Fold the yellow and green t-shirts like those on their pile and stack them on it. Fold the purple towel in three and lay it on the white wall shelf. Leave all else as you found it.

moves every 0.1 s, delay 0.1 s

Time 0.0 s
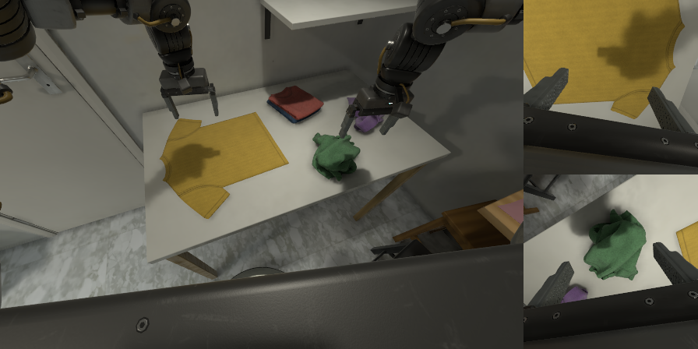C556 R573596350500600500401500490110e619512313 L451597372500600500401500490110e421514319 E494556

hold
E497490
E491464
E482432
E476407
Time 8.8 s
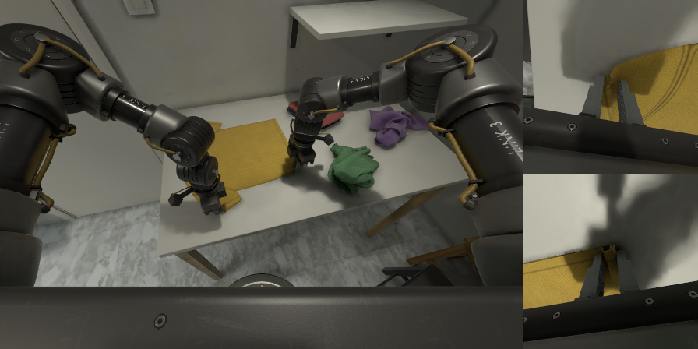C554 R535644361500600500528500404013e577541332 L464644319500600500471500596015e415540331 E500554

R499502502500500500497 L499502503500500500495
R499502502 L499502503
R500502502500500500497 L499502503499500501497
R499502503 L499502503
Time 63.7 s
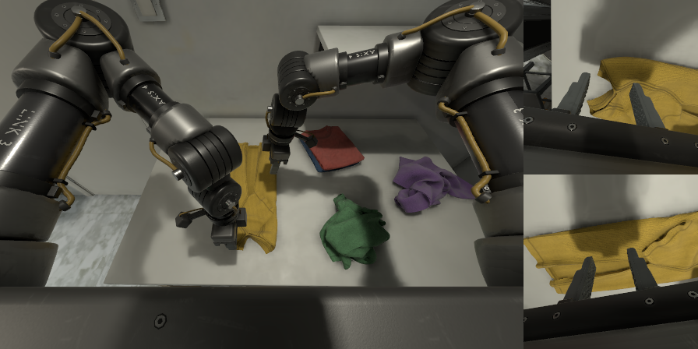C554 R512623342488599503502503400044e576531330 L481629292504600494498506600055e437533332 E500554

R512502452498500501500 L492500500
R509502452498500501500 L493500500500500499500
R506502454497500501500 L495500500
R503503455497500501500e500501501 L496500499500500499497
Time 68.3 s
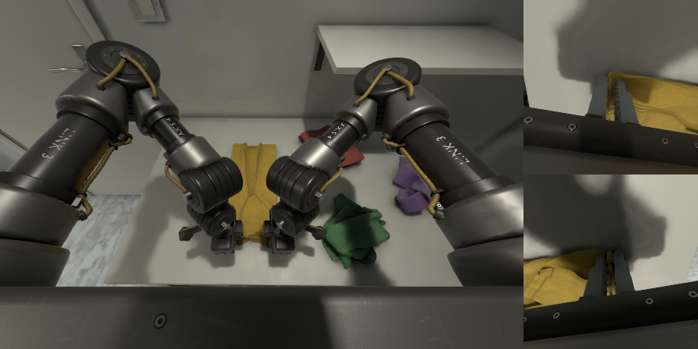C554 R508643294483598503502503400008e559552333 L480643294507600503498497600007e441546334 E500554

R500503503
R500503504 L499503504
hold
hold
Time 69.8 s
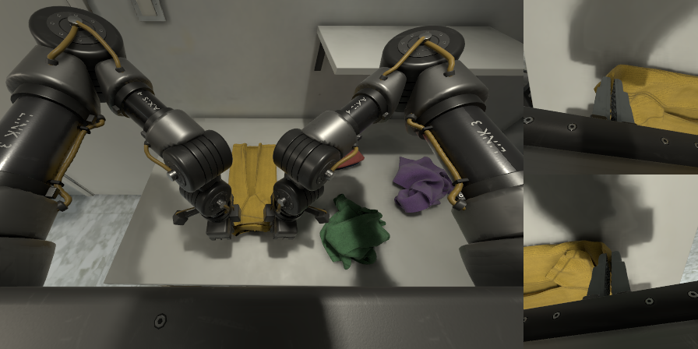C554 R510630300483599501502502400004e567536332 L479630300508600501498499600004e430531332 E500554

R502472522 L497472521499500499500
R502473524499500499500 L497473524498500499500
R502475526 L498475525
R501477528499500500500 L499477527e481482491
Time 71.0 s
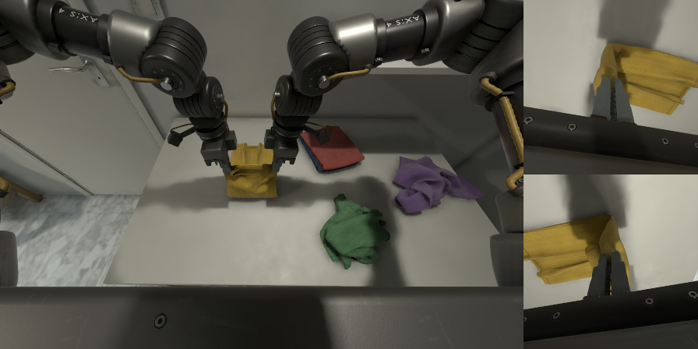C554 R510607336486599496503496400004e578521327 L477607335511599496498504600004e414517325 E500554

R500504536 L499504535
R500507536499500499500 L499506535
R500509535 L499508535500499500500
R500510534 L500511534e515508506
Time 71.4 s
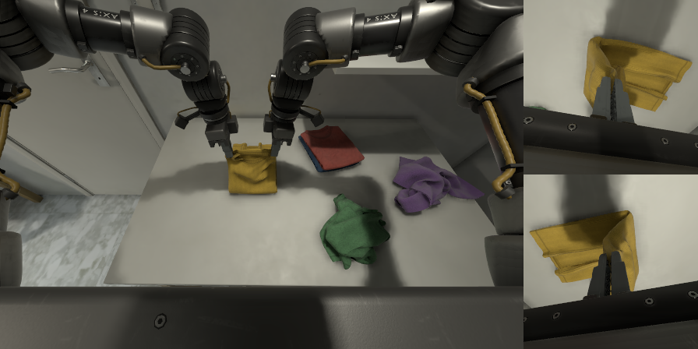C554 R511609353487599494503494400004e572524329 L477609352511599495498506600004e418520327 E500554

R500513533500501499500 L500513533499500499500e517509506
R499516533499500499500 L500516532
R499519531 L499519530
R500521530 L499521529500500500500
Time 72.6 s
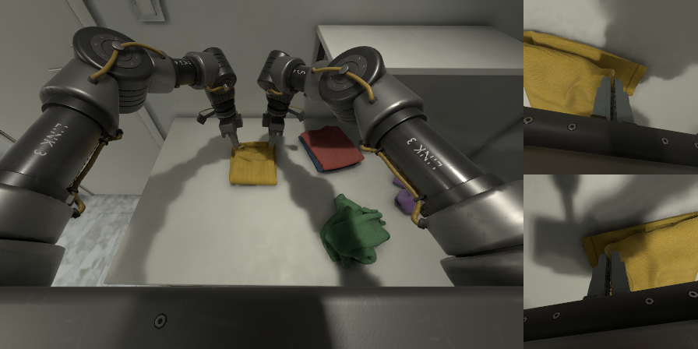C554 R511635382490599489502490401004e539551329 L477635381514598490498511599003e441544333 E500554

R500504502500500500500e495506499
hold
hold
hold
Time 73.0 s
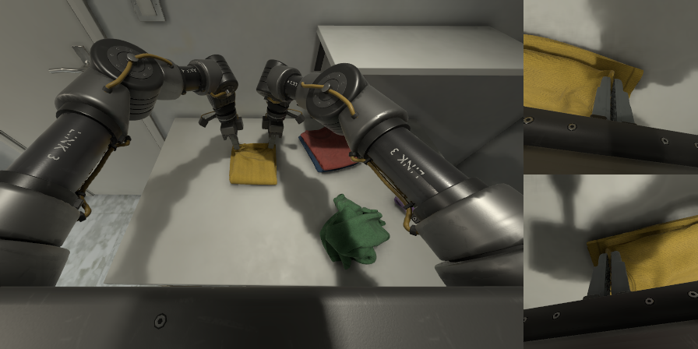C554 R510637383490599489502490401004e538553329 L477637382514599490498510599004e442546334 E500554

R500500501500500500510 L500500501500500500510
R500501502501500500511 L500501502501500500512
R500502502502500500500 L500502503
R500502503502500500510 L500502503502500500510
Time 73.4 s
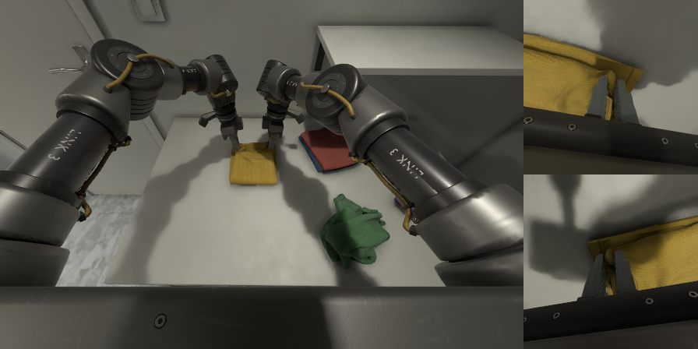C554 R510638384490599490502491400015e538553329 L477638382514599491497509600016e442546334 E500554

R501502504502500500500 L500502504503501500500
R500502505503500500508 L499502504503500500508
R500501505504500500500 L499501505503500500500
R500501506504500500505 L500501506504500500504
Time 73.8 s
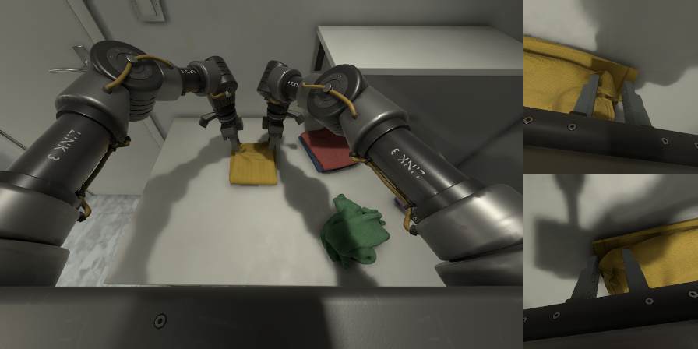C554 R510639386490599494502494400033e539553329 L477639384514599495498506600034e441546334 E500554

R501500509505500500500 L500501509505500500500
R500500512506500500503 L499500511506500500504
R501499515508500500500 L499498515508500500500
R501497517510500500500 L498496517509500500500
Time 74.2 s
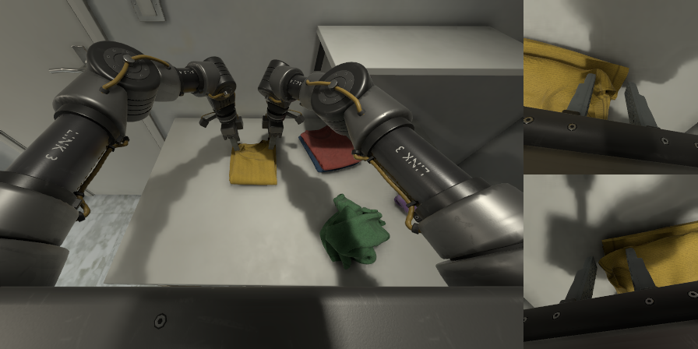C554 R511639390490599501502502400041e541553330 L477639388514599502498498600042e439546334 E500554

R501491512511500500500 L497491513509500500500
R501484504510501499503 L495485506508500500500
R502477498509501498500 L494478499507500499500
R502475493508500498500 L493475494506500499503e471476495
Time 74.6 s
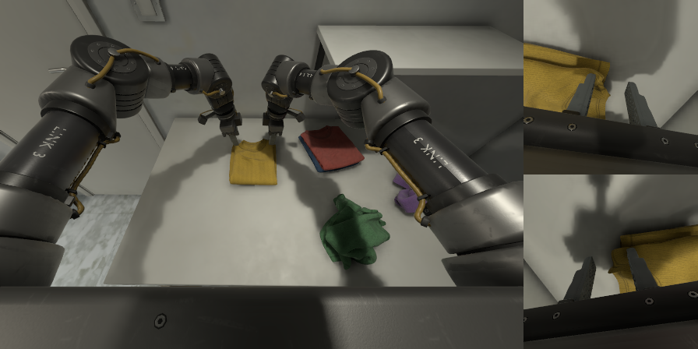C554 R511635393491598516502516401044e550545331 L475634392514598514498486599042e432541333 E500554

R502480485507500499500 L492479486506500499500e469477494
R503486478505500500500 L492486479505500499500e467482493
R503490477504500500500 L493491477504501498500e469487493
R502493479503500500500 L493494479503501499500
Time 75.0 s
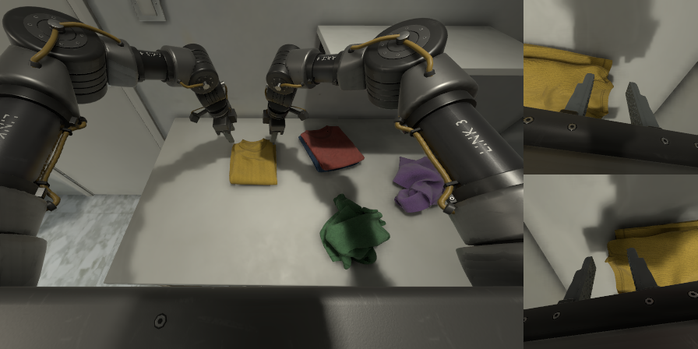C554 R512626386492596526502526404044e562536332 L472626385517596523498477597045e419533331 E500554

R500497487 L495497486502500499500
R500499495
R501501500500500500500 L500500500500500500500
R501501500
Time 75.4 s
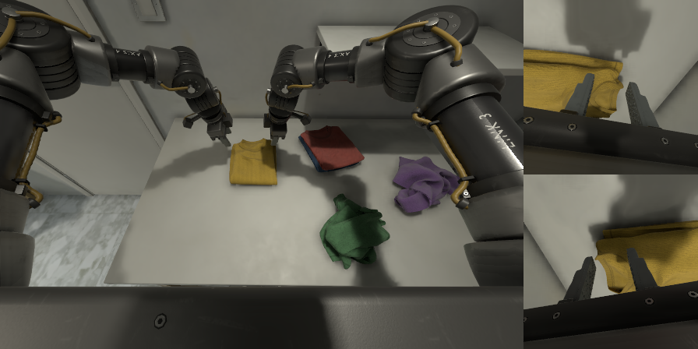C554 R513625382492596527502528404044e565535332 L471625381517595525498475597045e415532330 E500554

hold
hold
hold
R500500499501497499500 L500501499501503501500
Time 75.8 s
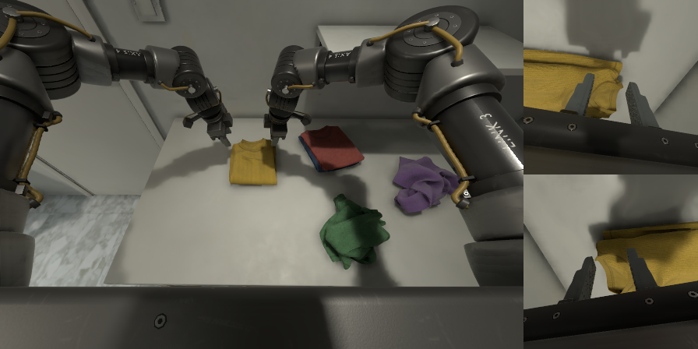C554 R513625382492596528502528404044e565535332 L471625382517595524498476597045e415532330 E500554

R501501498502494498500 L500501498502506502500
R501501498502492497500 L500501497504508503500
R501501497503490497500 L499500497505509504500
R501501496504489497500e502494499 L499501496505511504500
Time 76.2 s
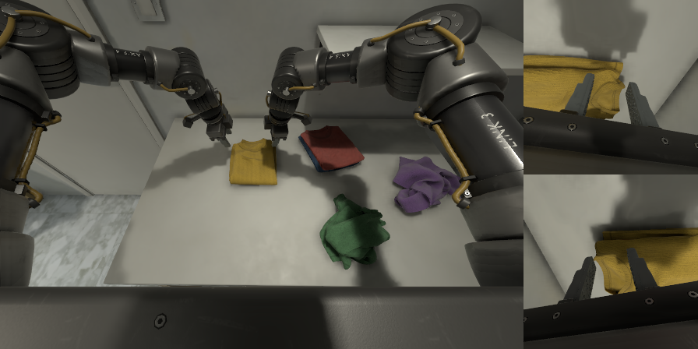C554 R513626382493595530513530406044e565534331 L470626381516595527509471595045e415531329 E500554

R502501496504489496500 L499501496505512504500
R502501496504488496500 L499501496505512504500
R502501496504486496500 L499501496506513504500
R502501496505486495500 L499501495506514505500
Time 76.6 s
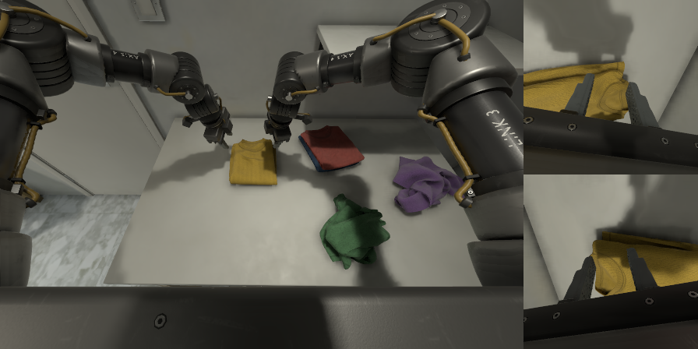C554 R514626380493594533529534411044e567532331 L470626379516594531525466591045e414530329 E500554

R502501496505486495500 L499501495506514505500e493504499
R501501495505485495500 L500501495507514505500e492505499
R502502496504485495500 L499502496507514505500
R501502496504486495500 L500501496506514506500
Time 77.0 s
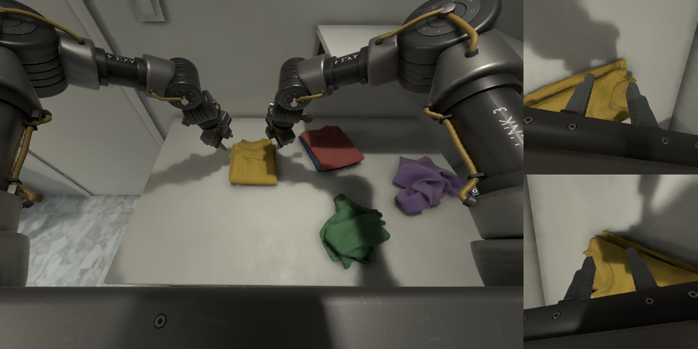C554 R514627378492592538549537421044e568530331 L470627377516592537545460580045e411531328 E500554

R501501496505486495500 L499502496505514507500
R501501495505486495500 L500502496505514507500
R501502496504486494500 L500502496505513506500e498502500
R499503496504486494500 L500502496505513507500e498506501
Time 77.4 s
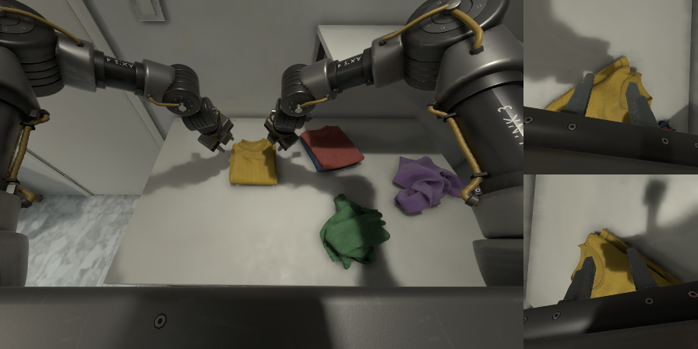C554 R515627377490590542567537436044e568529330 L470627376515590541564460566045e411530328 E500554

R498503496504486493500e499501500 L500503496505513508500e500505501
R499503496504486493500e502505501 L501503496505514509500
R499503495505485493500e502508502 L502504496505515509500
R500504495505484492500e501504501 L504503496506516510500e503505502
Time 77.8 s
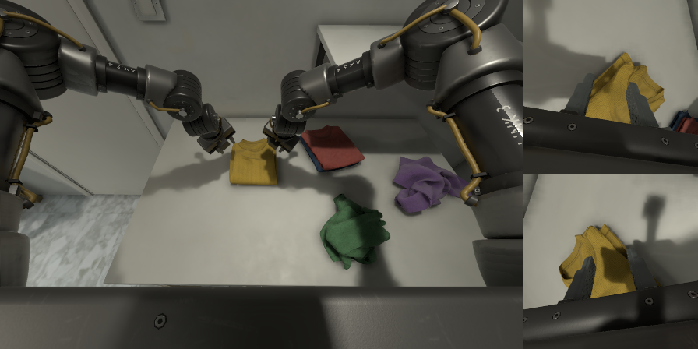C554 R514629375490588546582533453044e569530331 L470629374513589544579464549045e413531329 E500554

R498504495505483491500e498502501 L504504495506516510500e503508502
R497504495505482491500e501507501 L504505495506516510500e506506503
R498505495505483491500e503509502 L504505495506516511500
R499506496505484492500e500505501 L505505496505515510500
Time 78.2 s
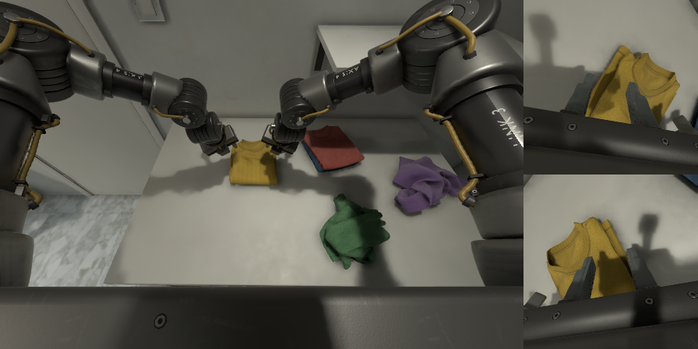C554 R514630373490586549594525477044e569533331 L472631372512586549593473526045e415533330 E500554

R499505496505485492500e497502501 L506505497505514509500e506506502
R498505496504486493500e501506501 L504506496504513508500e501513503
R498506496504488493500e504511502 L503506496504512508500e502511502
R499506497503491495500e502511502 L503506497503509506500
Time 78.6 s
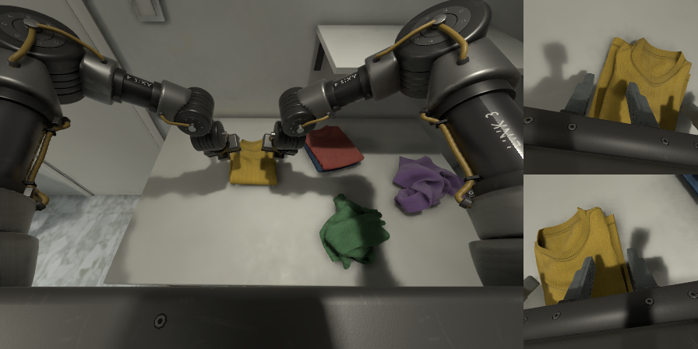C554 R513633372488584552599515499044e569535332 L473633371511585552599484506045e417537331 E500554

R499507497502493496500 L504506497503507505500
R500506499501495498500 L504505498502504503500
R499507499501497499500 L502507499501502501500
R499507500 L501508500500501500500
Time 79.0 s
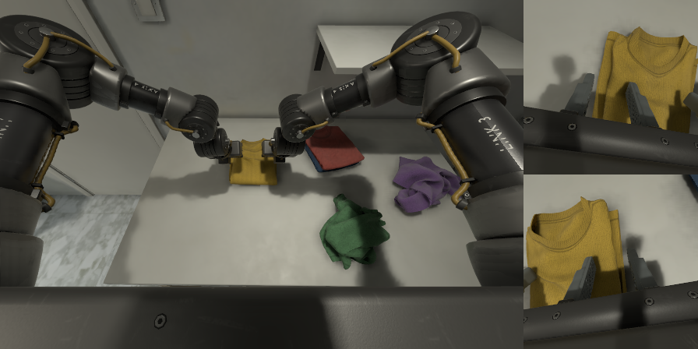C554 R512636371488584554599510508044e569538332 L475635370510583554599490496045e419538332 E500554

R499508499 L501508500
R499508500 L502508500
R499509500 L502509499
R499509500 L501509499
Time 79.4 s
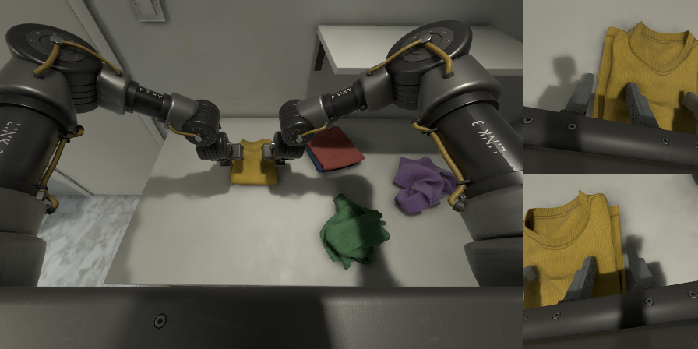C554 R512639371487583554599509509044e568541332 L475639370510583554599490496045e419541332 E500554

R499508500 L501508500
R499506500 L500507501
R500505500e502508501 L500506500
R500504500e503506500 L500505500
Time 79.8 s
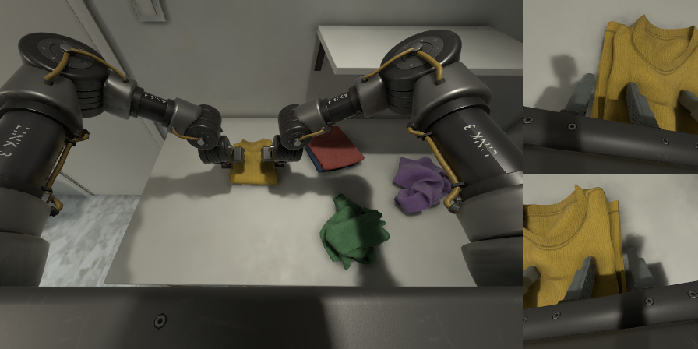C554 R512642371487583554599510509044e568543333 L476641370511583555599490496045e419543332 E500554

Re501503500
hold
hold
hold
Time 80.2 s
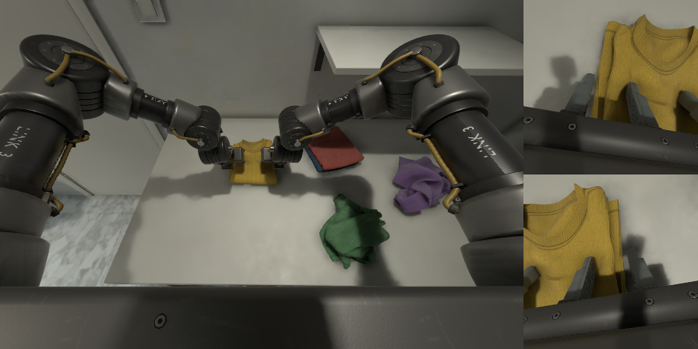C554 R512642371487583554599510509044e569544333 L476642370511583555599490496045e419544333 E500554

L500504500499501499500
R499503500499500500496 L500504500499502497496e488508499
R498502500 L501504500500502497500e487510498
R497502500499499500492 L502503500500502498491
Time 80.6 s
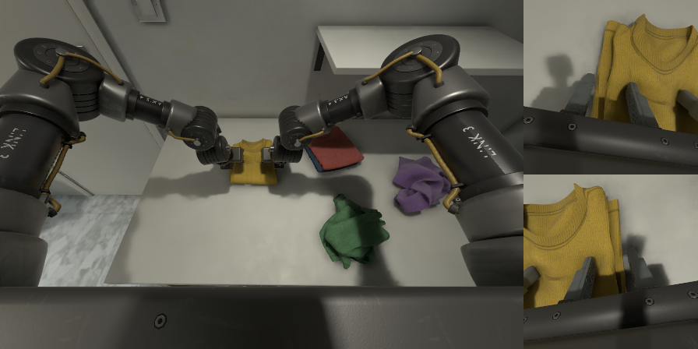C554 R511642371487583554599510508043e569544333 L476641370515582555599486494044e415545332 E500554

R497502500499499501500 L503503500499502499500
R498503500500499501495 L502504501499502499495
R497503500500499501500 L502503500499502498500
R497503500499499501495 L501503500500502498495
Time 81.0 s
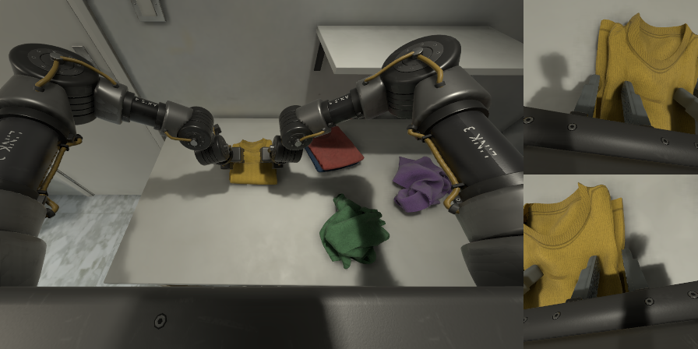C554 R510642371485583554599512510031e569544333 L477641370519582554598483492031e413546331 E500554

R497502500499498502500 L502504500500502497500
R498503500499498503495 L503504500499502497495
R498503500500498503500 L503503500499503496500
R498503500500498503495 L502503500499504496495
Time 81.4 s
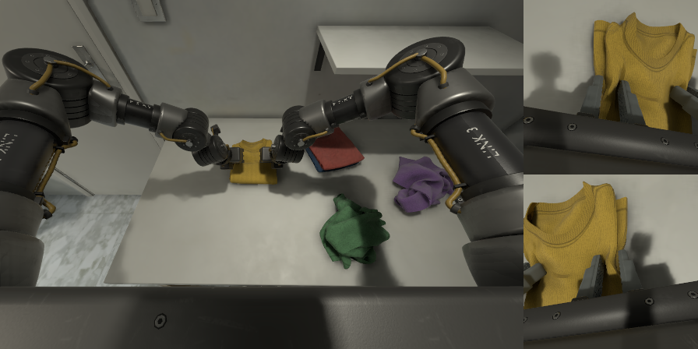C554 R509642371480582554598516512022e572545333 L478641370524581554597478489022e409548331 E500554

R497502500499497504500 L503503500500504495500
R497503500499496505495 L503504500500505493495
R497503500499496506500 L503503500500506491500
R498503500499495507496 L503503500499507490495
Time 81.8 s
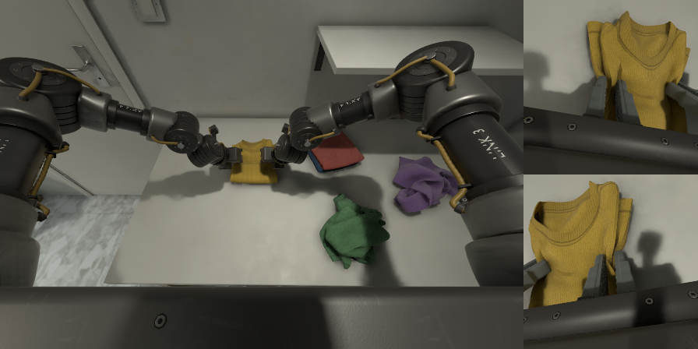C554 R508642371472581552596522516013e577547333 L479641370535578552594469482014e402551328 E500554

R498502500499496506500 L502503500499505493500
R499503501499497504500 L502503500500503496500
hold
R500502500500499501500
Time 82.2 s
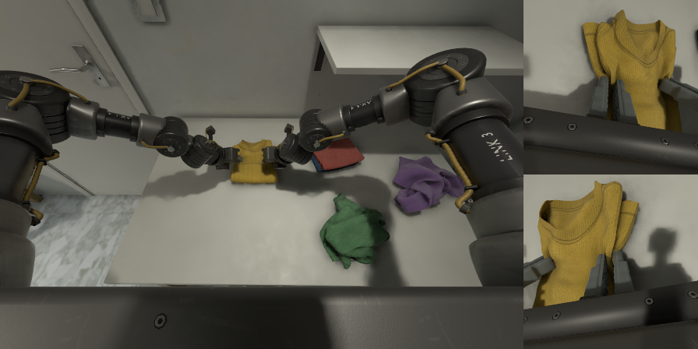C554 R507642371465579551594528520009e582548332 L480641370543575550590463478009e397554326 E500554

hold
R500503500500500500497 L501503500499500500497
L501503500499500501504
hold
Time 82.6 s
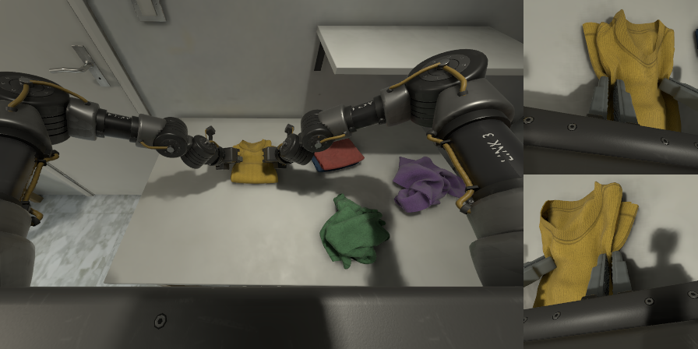C554 R507642371465578551594529520006e583549332 L480641370543575550590463478006e397554326 E500554

L500503500500500500508
hold
hold
hold
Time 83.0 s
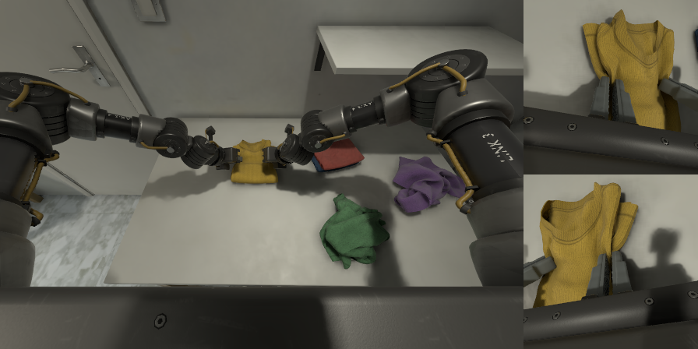C554 R507642371465578551594529520006e583549332 L480641370543575551590463478007e397554326 E500554

L500503500499500501490
hold
hold
hold
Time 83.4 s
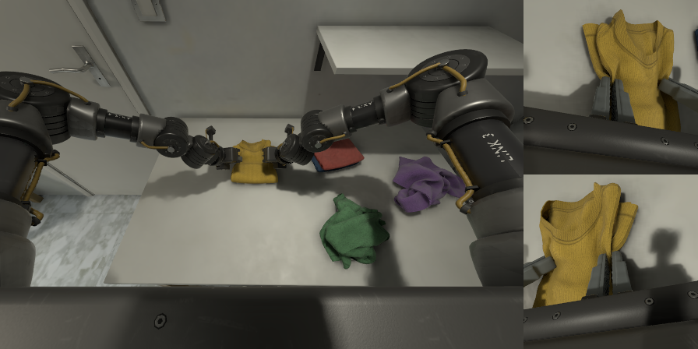C554 R507642371465578551594529520006e583549332 L480641370543575551590463478005e397554326 E500554

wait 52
R500500500 L499501500
R500497500500499500500 L499497500501500500500
R500493500501500500500 L499494500
R500490501502500500500 L500491500502500501500
R500488500503500500500 L500488500502500501500
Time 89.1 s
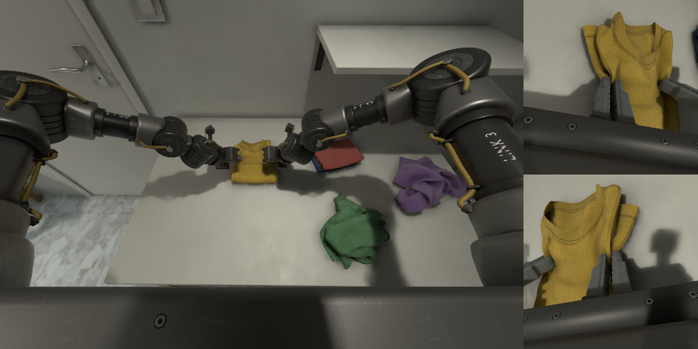C554 R507639370465578552593529521006e583547331 L480639370543574552590464478005e397552326 E500554

R501488500 L500487500503500500500e499490499
R500487500502500500500 L500487500
R500487500503500500500 L500487500503501500500
R500488500503500500500 L500488500
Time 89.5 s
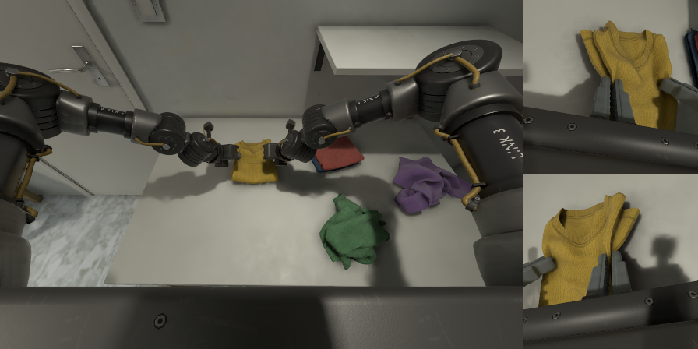C554 R507635371465576554593528522006e584544331 L480635370543573554590464477005e396549325 E500554

R500489500502500500500 L500489500502500500500
R500491500502500500500 L500491500502500500500
R500493500 L500493500
L500497500501500500500
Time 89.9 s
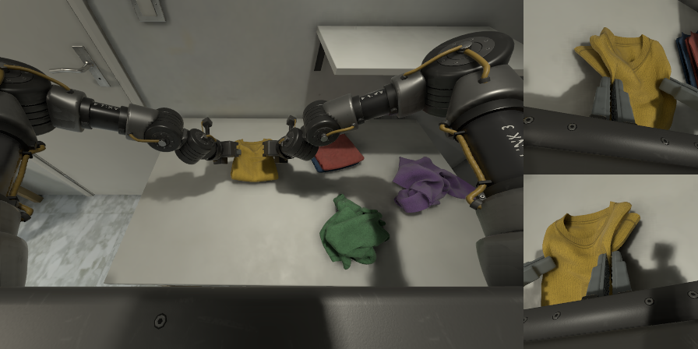C554 R507631371465574557593527523006e584542331 L480631370543571556590465475005e395547325 E500554

L500499500
hold
hold
hold
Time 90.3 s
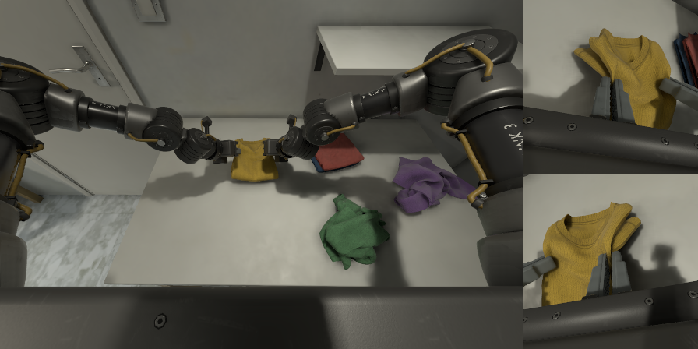C554 R507630371465574557593527523006e585541331 L480630370543571556590465475005e395547325 E500554

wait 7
R501499500 L500499500
R503494500502500500500 L502494500502500500500
R505487500504500500500 L505488500503500500500
R507482501505500500500e508487496 L507482500505500500500
R509480501506499501500e511485495 L509479500506499501500
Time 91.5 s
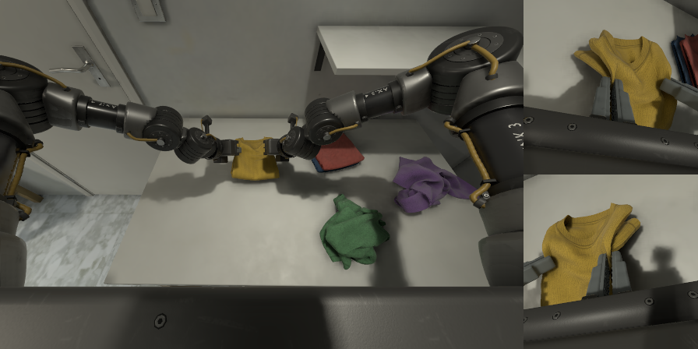C554 R509627371465572559593526524006e587539330 L481627370543569558590466474005e396545325 E500554

R510480502506499501500e513488495 L510480500506499501500
R511481502505499500500 L512482501506499500500
R512486501504499500500 L513486501505499500500
R513490501504499500500 L514490500504499500500
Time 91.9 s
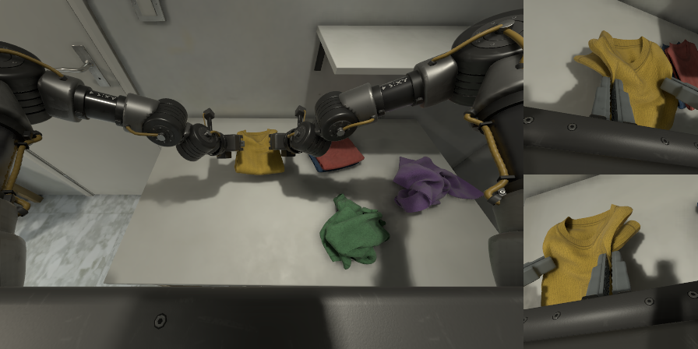C554 R513619371463567564593525527006e592534328 L485619370542564565591469472005e400541326 E500554

R516493501503498500500 L515493500503498500500e519493506
R518493502503498500500 L518493499503498499500e524493508
R521494501503498500500 L521494499503497500500e527493507
R522495500503498500500e532509488 L522494498503497500500
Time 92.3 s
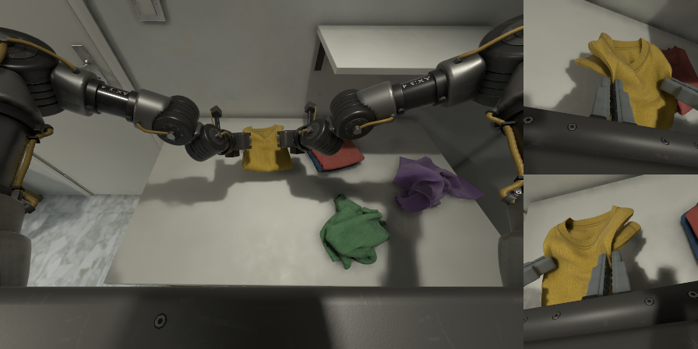C554 R519616372462564566592523531006e601534324 L492616370540561568591469473005e409538329 E500554

R523495500503497500500e538516485 L524495498503497501500
R525495500502497501500 L525495498502497501500
R526495501502497501500 L526496498502497501500
R526496501502497501500 L526496498502497500500
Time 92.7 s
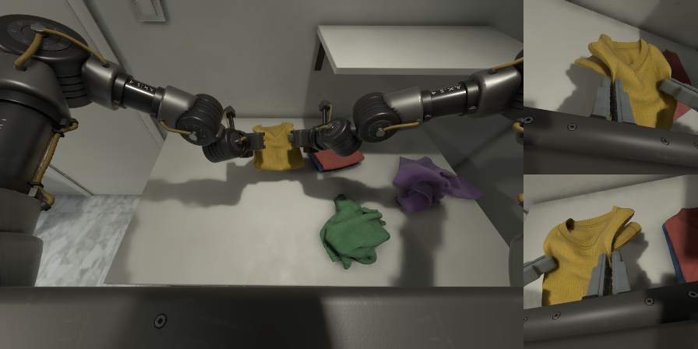C554 R529614372459562567591523535006e616539317 L502614369537559572593471476005e424536332 E500554

R525497501502497500500 L526496498502497500500
R525497501502497500500 L525497498502497501500
R525498501502497500500 L525498498
R525499502501497500500e521502482 L525499499501498501500e535500499
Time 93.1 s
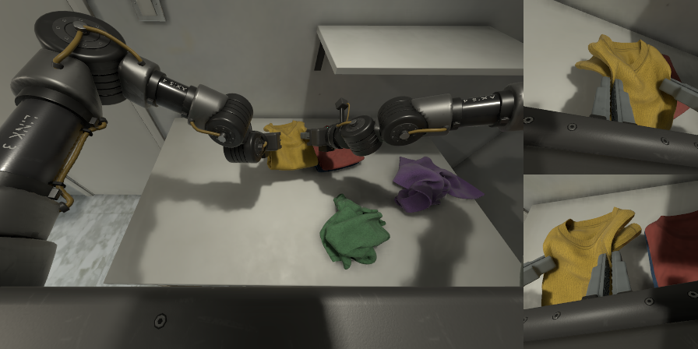C554 R540612372456560567589522539006e627541310 L512612368534557575594472479005e439537333 E500554

R523500503501497501500 L524499500501497500500e533499497
R522499504e520507482 L523499501501497500500
R523500504501498500500e519511482 L523500501501497500500
R524500505500497500500e517510483 L524501502
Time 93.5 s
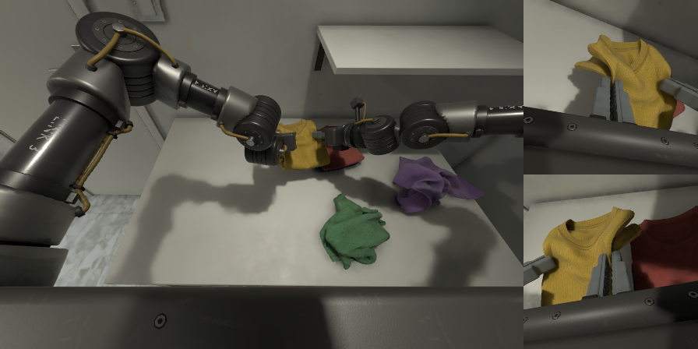C554 R550613374454559566588522542006e635544302 L522613369531556577594472482005e452538331 E500554

R525501505500497500500 L525501503501498500500
R526500506501497500500 L526500504501497501500
R526502506501497500500 L526501503500497500500
R526500507500497500500 L526500504500497500500
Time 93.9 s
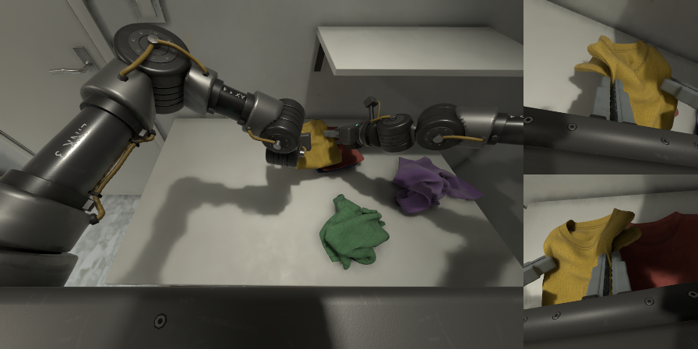C554 R560614376451558565586521546006e641547296 L533613370528556578595473485005e463541329 E500554

R525500507500498500500 L526500504501497500500
R524500507500498500500 L525500504e524512493
R523501507500498500500e506500492 L524500504501498500500e519518494
R522501507501497500500e504499493 L522501505500497500500e516521494
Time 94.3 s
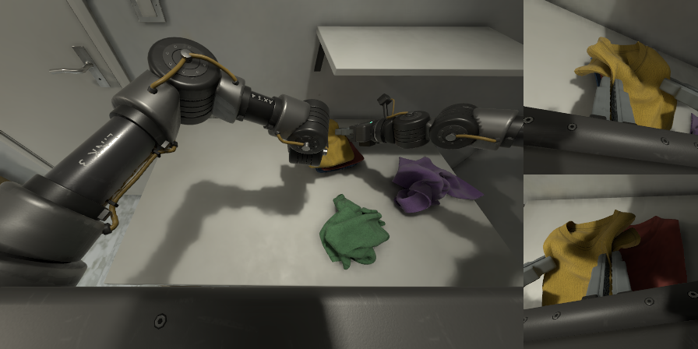C554 R571613379449558563584521549006e644547291 L544613372525555579596473489005e473545326 E500554

R520501507 L521501504e516519495
R520501506500498500500 L520501504500498500500e515518494
R518500505500498500500 L518500503e512516494
R515500504 L515500503501498499500e511515495
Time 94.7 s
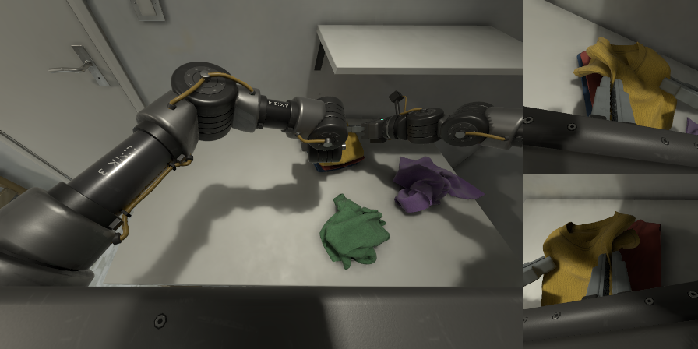C554 R579614381446558561583521552006e645546289 L553614373522556580596474492005e479553323 E500554

R512500504500499500500 L513500502e508515496
R509500504 L510500502e503518497
R505500502 L505500501500499500500e501514500
R502500500 Le500507500
